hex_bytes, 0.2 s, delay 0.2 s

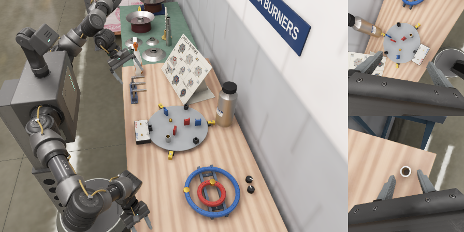R -143 1172 467, 32 87 -38, -76 0 -65, 54. L -222 810 1091, 48 87 -14, -83 40 -39, 110. Base. Camera 2138, -1 71 70, 100 1 0

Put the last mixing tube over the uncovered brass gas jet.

7F27F988A80080080082C800800800800800800000800800800
